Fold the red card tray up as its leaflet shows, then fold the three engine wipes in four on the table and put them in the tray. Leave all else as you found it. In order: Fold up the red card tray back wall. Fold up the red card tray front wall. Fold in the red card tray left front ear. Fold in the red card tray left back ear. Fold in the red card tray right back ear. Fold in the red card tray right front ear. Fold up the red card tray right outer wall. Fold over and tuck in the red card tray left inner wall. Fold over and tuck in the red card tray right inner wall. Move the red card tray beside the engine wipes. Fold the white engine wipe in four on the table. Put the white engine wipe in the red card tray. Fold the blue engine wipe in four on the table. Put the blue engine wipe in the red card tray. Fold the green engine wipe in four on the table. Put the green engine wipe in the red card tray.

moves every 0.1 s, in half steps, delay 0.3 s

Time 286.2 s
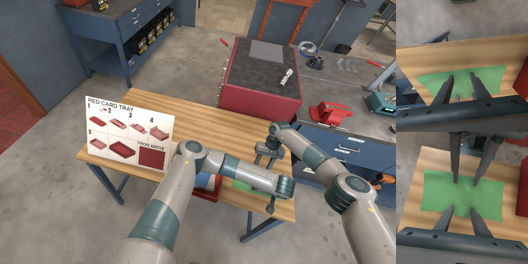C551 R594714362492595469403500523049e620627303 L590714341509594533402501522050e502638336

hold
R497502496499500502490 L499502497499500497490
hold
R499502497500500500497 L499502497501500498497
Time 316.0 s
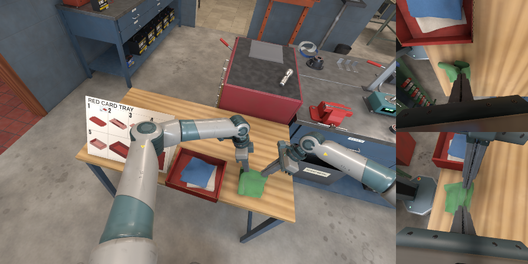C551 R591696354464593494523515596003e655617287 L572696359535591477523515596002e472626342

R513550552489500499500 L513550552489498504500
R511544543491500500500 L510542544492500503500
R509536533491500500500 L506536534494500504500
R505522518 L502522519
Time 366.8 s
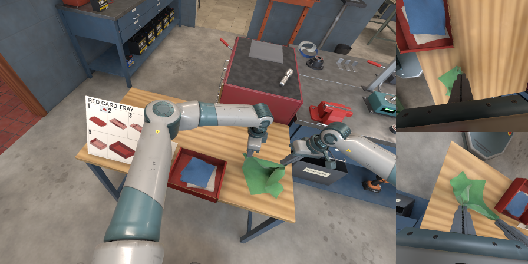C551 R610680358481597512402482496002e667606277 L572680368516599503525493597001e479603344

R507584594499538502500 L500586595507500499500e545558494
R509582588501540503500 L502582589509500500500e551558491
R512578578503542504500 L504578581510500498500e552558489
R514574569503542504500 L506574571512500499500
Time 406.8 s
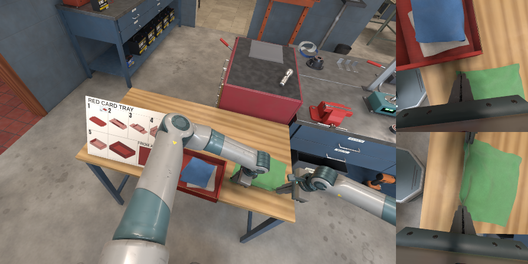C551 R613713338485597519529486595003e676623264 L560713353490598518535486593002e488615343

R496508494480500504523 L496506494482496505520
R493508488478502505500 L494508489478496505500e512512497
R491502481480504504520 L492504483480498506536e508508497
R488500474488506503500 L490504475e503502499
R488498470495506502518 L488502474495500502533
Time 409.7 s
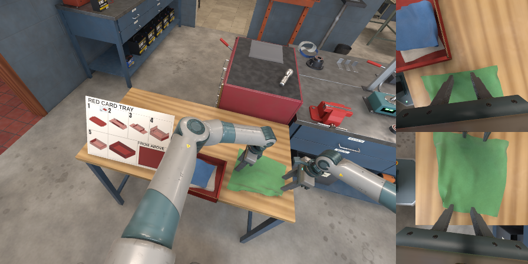C551 R620711347482598507539500592052e672622270 L567712371486599506539500592052e501617340

R498504499 L496504498
hold
hold
R498500499500500500490 L496504498500500500490
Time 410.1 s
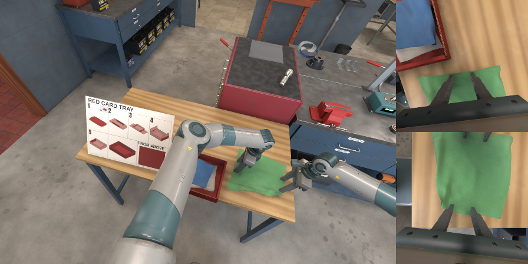C551 R620714346482598507539500592052e671623270 L567714371486599506539500592052e501618340

R498500499500500500490 L496504498500500500490
hold
hold
R498500499501500498492 L496502498500500500492
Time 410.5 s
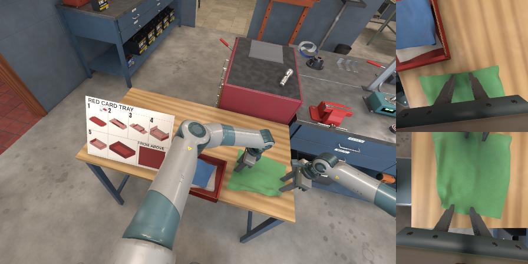C551 R620714346482598507539500592042e671623270 L567714371486599506539500592042e501618340

hold
hold
R497500496500500500500
hold
hold
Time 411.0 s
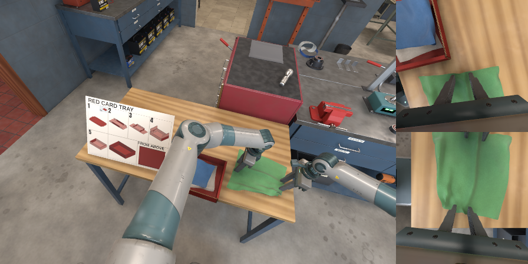C551 R620714346483598508539500592034e671623270 L567714371486599506539500592042e501618340

hold
hold
R498500499500500500490 L496502498500500500490
R498500499500500500490 L496502498500500500490
hold
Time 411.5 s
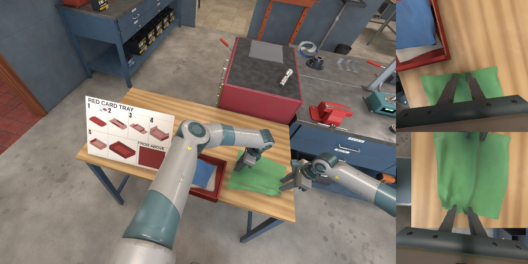C551 R620714346483598508539500592034e671623270 L567714371486599506539500592034e501618340

hold
R498500499500500500492 L498502499500500500492
hold
hold
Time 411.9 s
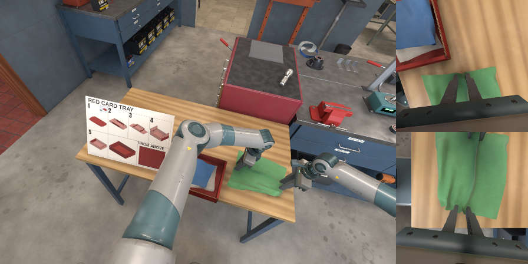C551 R620714346482598508539500592024e671623270 L567714371486599506539500592024e501618340

hold
R499500497500500500492 L497502496500500500492
hold
L496504498
hold
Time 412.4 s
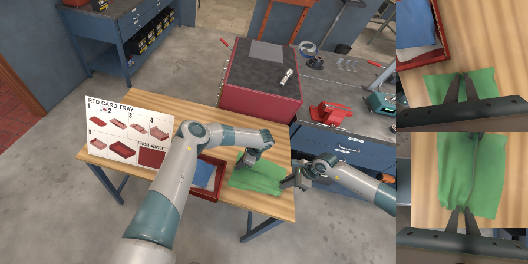C551 R620714346482598508539500592007e671623270 L568714371486599506539500592008e501618340

R498500499500500500495 L496502498500500500495
hold
hold
hold
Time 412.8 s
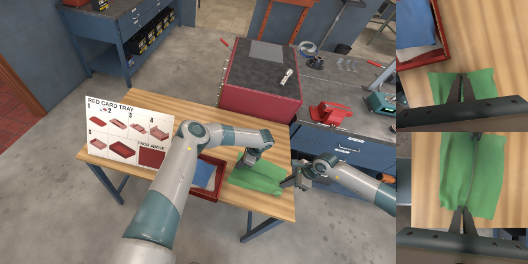C551 R620714346482598508539500592002e671623270 L568714371486599506539500592002e501618340

R498500499501500498512
R497500501501500498526
R499498502
R499498502500500500514
R498498504
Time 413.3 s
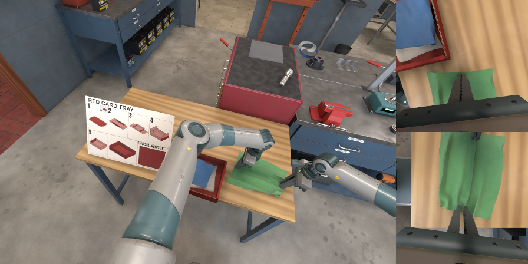C551 R620714347483598508539500592028e671623270 L568714371486599506539500592002e501618340

R498500504500500500512
hold
R499498502
R497490501
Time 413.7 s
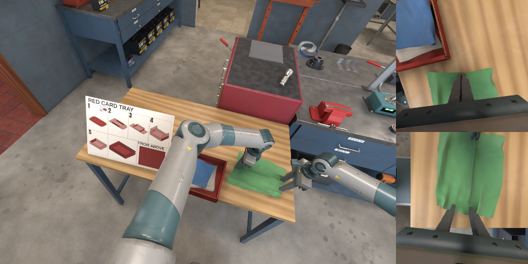C551 R620714347482598508539500592054e671623270 L568714371486599506539500592002e501618340

R497484501
R498482499
hold
R498494499
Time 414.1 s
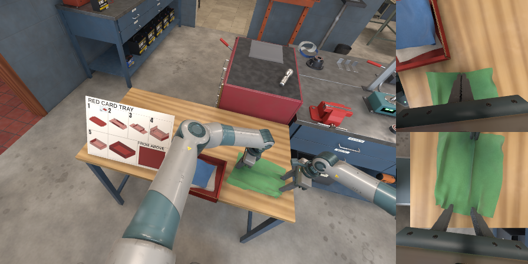C551 R620713348482598507539500592054e671623270 L568714371486599506539500592002e501618340

hold
hold
R495502491500500500497
R494506484500500500497
R494508484
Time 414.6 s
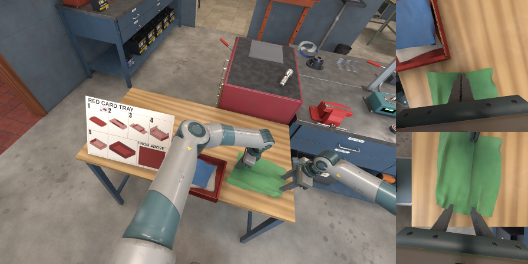C551 R620712348482598508539500592054e671622270 L568714371486599506539500592002e501618340

R497508492
R497508496
R496506498
R496504498
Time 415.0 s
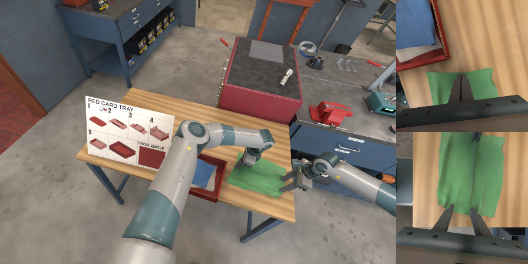C551 R620713346482598508539500592051e672623269 L568714371486599506539500592002e501618340

hold
hold
R497502496500500500496
R494502493500500500490
R494502493
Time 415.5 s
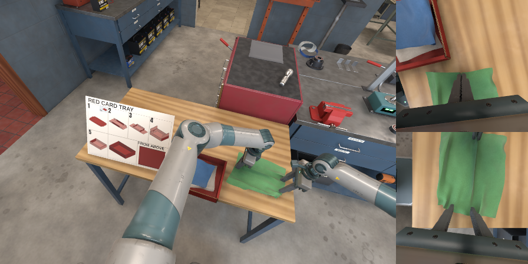C551 R620714346482598508539500592051e672623269 L568714371486599506539500592002e501618340

R494502490500500500495
R494502490
R494502490500500500494
R494502490
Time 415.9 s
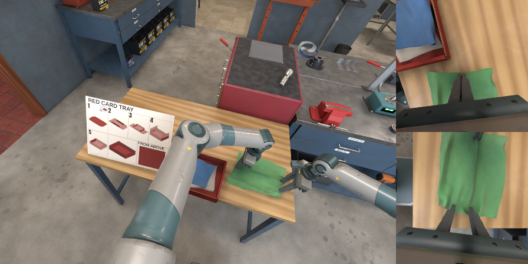C551 R619714345482598508539500592036e672623269 L568714371486599506539500592002e501618340

R494502490500500500494
R492502489
R492502489500500500494
R493502488
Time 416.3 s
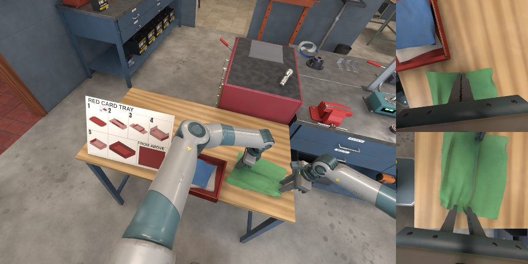C551 R619714344482598508539500592024e672623268 L568714371486599506539500592002e501618340

R494502489500500500494
R494502489
R494502490498500499496
R492502489
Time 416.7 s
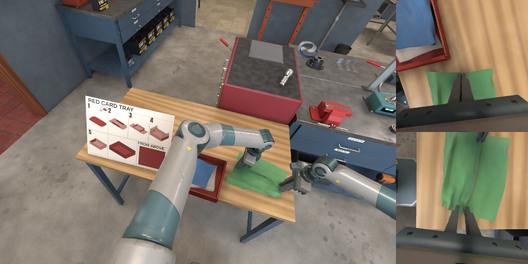C551 R618714343482598508539500592011e673623268 L568714371486599506539500592002e501618340

R492502489498500499495
R494502490
R495502491
hold
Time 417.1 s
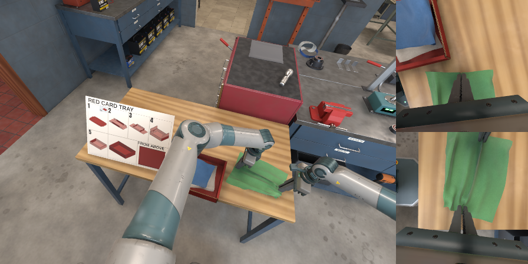C551 R617714341482598508539500592002e673623268 L568714371486599506539500592002e501618340

hold
hold
R497496496 L496498498
R499492497 L496494498
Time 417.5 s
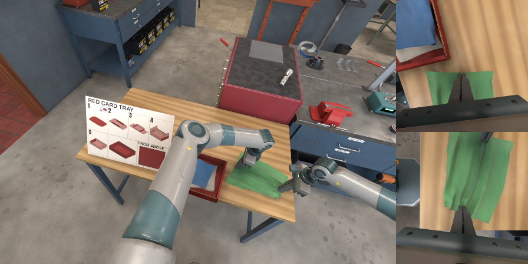C551 R616714340482598508539500592002e673623267 L568714371486599506539500592002e501618340

R499480497 L496482498
R498468499 L497468496
R499448502 L497448496500498500500
R500432504500496500500e501464507 L496432498502496501500
R505418513503490499500e504452506 L494416499502490501500
R507412519504486497500e499452511 L493410497503486499500e489444506
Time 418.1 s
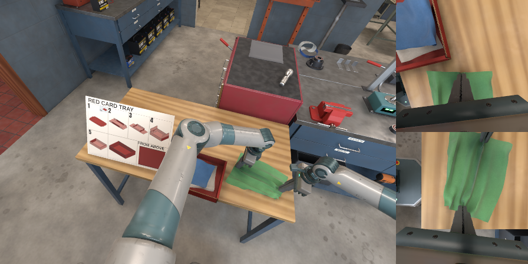C551 R617711340482598507539500592002e674621267 L567711371486599506539500592002e500616341

R511408529505482498500 L491406496504482497500
R512406536505478498500 L492406498505478498500
R515408549508476497500 L495410506507476499500
R517414559509476495500 L499414517508476497500
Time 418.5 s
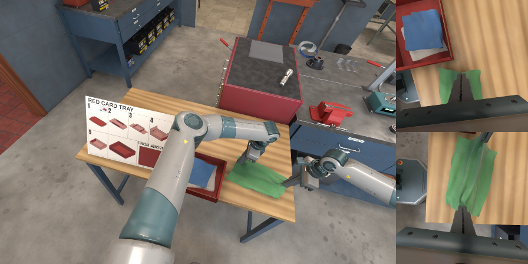C551 R618698343483598508534498594002e675613268 L567697370486599507533498594002e497606342

R521426572509480495500 L502428534511478496500
R523440584511482494500 L507442547511482496500
R522462590511486494500 L511464561511486496500e528484493
R524480591511488494500 L515480567511488496500
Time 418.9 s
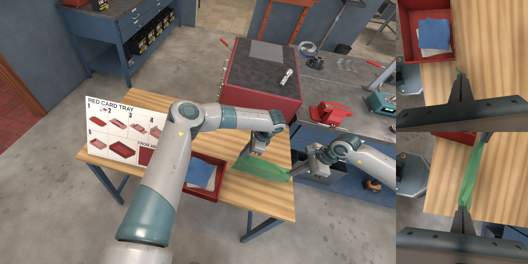C551 R621683352483598510520494598002e672606271 L567682372486599509520494598002e495598342

R520496580 L515498567
R516508565506496496500 L513508557
R508510539 L507510537
L503506517
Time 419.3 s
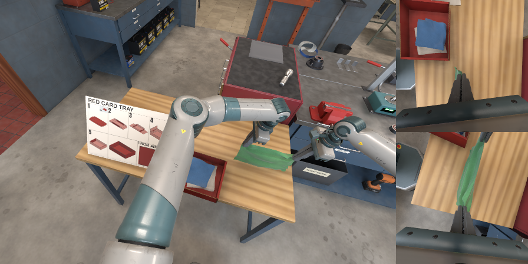C551 R625676367484598514511488599002e665605279 L569676383488598513511488599002e500596341

hold
R499498497 L496498498503500499500
hold
hold
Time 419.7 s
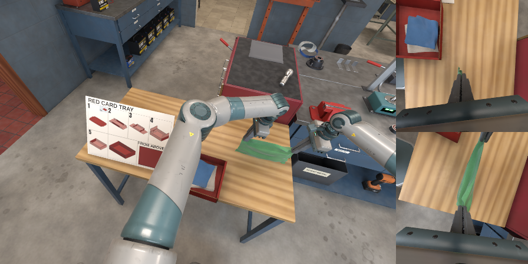C551 R627678374485598515510486599002e662606282 L571678389488598514510487599002e503598341

hold
hold
hold
hold
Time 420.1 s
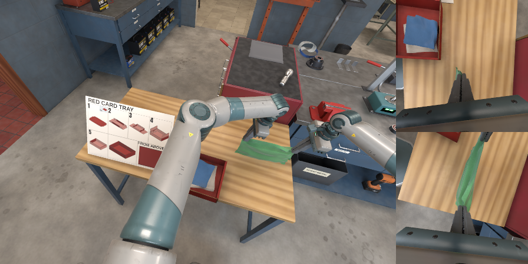C551 R627678374485598515510486598002e662606282 L571678389488598515510486598002e503598341

hold
hold
hold
hold
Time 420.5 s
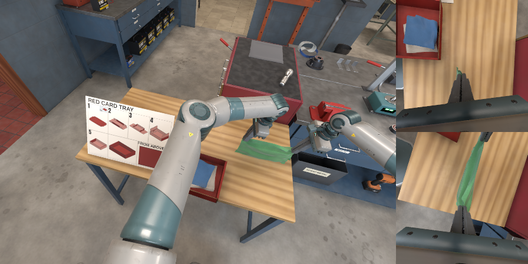C551 R627678374485598515510486598002e662606282 L571678389488598515510486598002e503598341

hold
hold
hold
hold
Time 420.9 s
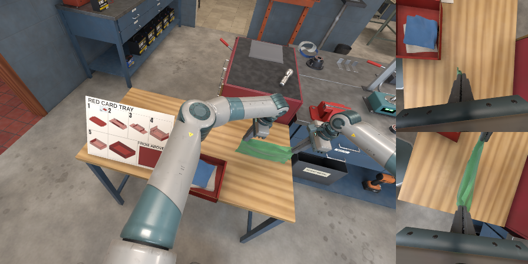C551 R627678374485598515510486598002e662606282 L571678389488598515510486598002e503598341

hold
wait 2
R495516491503500499500 L495518491503500499500
R494536484505500498500 L492536483505500498500
R490550469510500498500 L488550468510500498500
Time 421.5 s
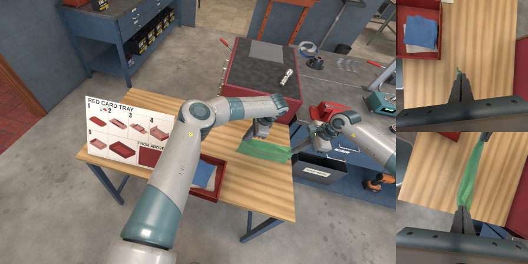C551 R627678374485598515510486598002e662606282 L571678389488598515510486598002e503598341

R487552456515500496500 L487550456515500496500
R483548441520500496500e550520446 L483550441518500495500e459506507
R481548432522500495500 L481548432521500492500e456506508
R480548429525500494500 L479550428524500491500
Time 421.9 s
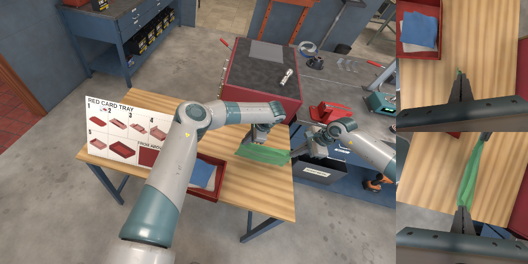C551 R626685370486597520510481598002e667610277 L569685385489597520510481598002e498601342

R479554428528500493500 L479554426526500492500
R477558427529498494500 L479558428528500493500
R477558427529498494500 L480558429528500493500
R478556430529498494500 L482556430528500493500
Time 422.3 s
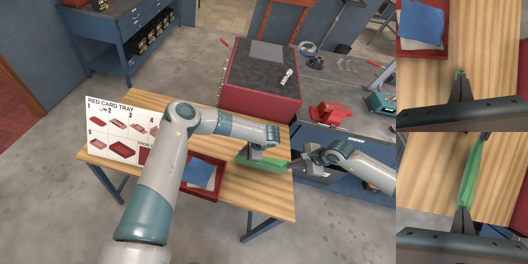C551 R623694359491593534510466594002e676613266 L566694374493594534509466594002e491602343

R479552433529500494500 L483554432528500493500
R481548438528500493500 L481550436528500493500
R483542441526500492500 L483542441528500493500e523546493
R484534448523500493500 L484534448523500493500
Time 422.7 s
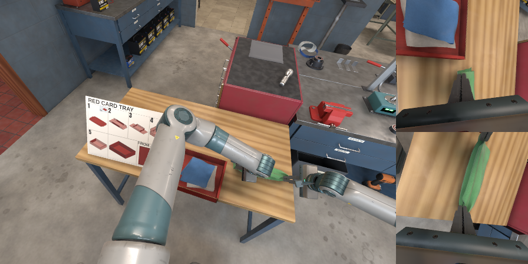C551 R620705347494586550507450586002e682623255 L563705362497587549507451587002e490609343

R486526458520500496500 L487526456518500495500
R490514473512500497500 L491516472512500497500
hold
hold
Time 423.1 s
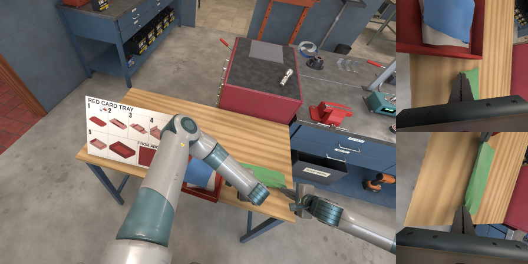C551 R617711338497579562505438579002e683633247 L561711353501579562505439579002e493616342

R496498498
hold
hold
R501494503500500500512 L498494504500500500512
R501490507500500500522 L500490509500500500522
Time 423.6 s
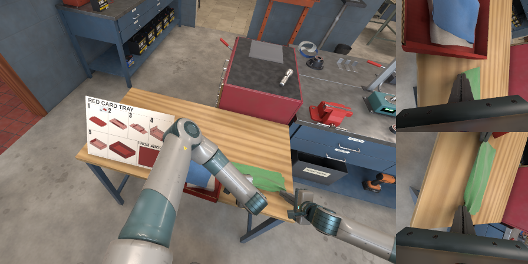C551 R617712336498577564505437577002e683635245 L560712351501577564505436577002e494618342

R501486512 L501488512498500499500
R501490507497500501500 L500494504496500500500
R497488492492500503500 L498490490493500501500
R491484472486500502504 L491484472485500504504
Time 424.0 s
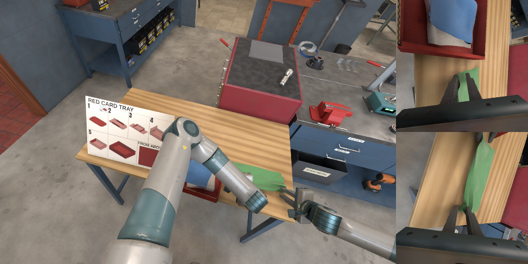C551 R617711337497577564505437577024e684635245 L561711352501577564505436577024e494617342

R486474456480500504500e507462508 L486474456480500506500
R485464453478500505500e508452511 L485464453477500507500
R489470466482500505500 L488470464482500505500
R493484481
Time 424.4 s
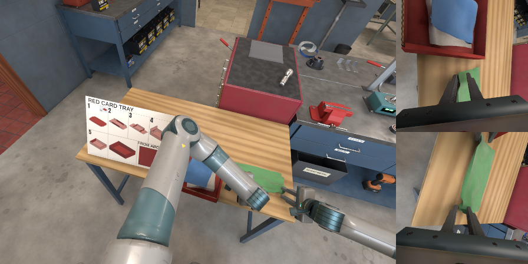C551 R616709334496581558506442581028e684631246 L560709349499582558506442582028e492615342

R497494492
hold
hold
hold
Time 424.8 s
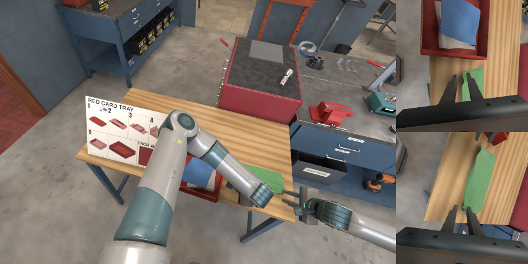C551 R615705330494585552507449585028e685626247 L559705345498586551507449586028e491611343

R493490510492490494503 L505492498498490490500
R489484524484480488504 L513486495495482482504
R486478535476474484500 L520482496493476477500
R485478537475472484500 L520482494494474475504
R486476535475472484500 L520482494494474475500e488506501
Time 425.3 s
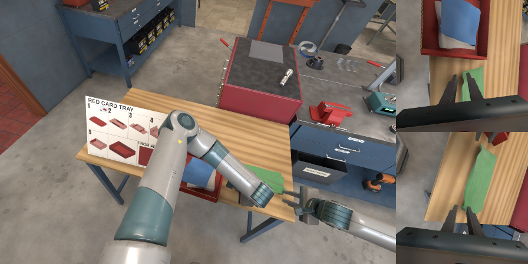C551 R615705331494587550504450587032e684624250 L559705345498586551504449586028e490612343

R486474533475472482504 L521480492494474475500e488506501
R486472533475472482500 L523478493494474475500
R486474533475470482500 L522480495494474475504
R486476533476470484500 L522482495494472475500
